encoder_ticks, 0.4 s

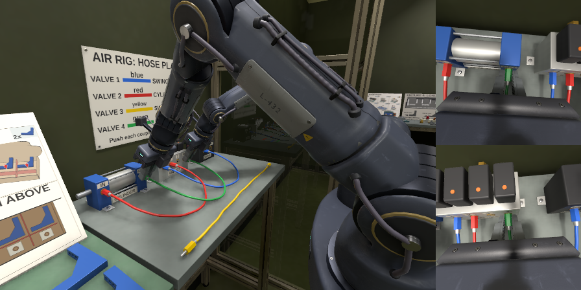R joints -6 49 14 84 108 -37 63, 652 -85 60, 56 0 -83, 0 -100 1, 13. L joints -4 47 12 85 112 -34 58, 654 117 59, 56 0 -83, 0 -100 -1, 13. Torso joints 487. Base. Camera 140 531 320, 50 -83 -26, -85 -52 1
1975,2607,2213,3007,3280,1628,2767,13,1997,2582,2183,3019,3323,1663,2707,13,487,0,0,2048

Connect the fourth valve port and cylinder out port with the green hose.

1974,2605,2211,3009,3278,1629,2771,27,1996,2581,2181,3020,3320,1665,2710,24,487,0,0,2048
